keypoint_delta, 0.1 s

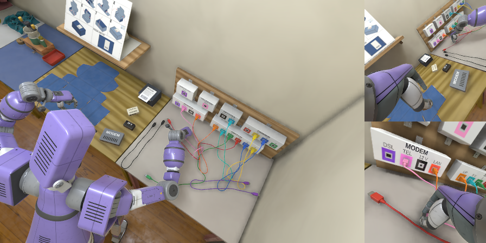R 125 1237 625, -12 98 17, 82 0 57, 1, tips 16 35 123, 16 59 125, 7 44 64, -10 42 57. L -493 987 628, 1 100 0, -78 0 -63, 15, tips 15 -25 124, 15 -68 125, 6 -43 75, -10 -40 67. Base. Camera 1251, 9 86 50, 99 -10 0

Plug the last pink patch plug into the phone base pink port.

R499501502503500501495500496t500504499i501496499m500500500r500500499 L500500500497500497503500503t500501500i501500500m500500500r500500500 B500500500
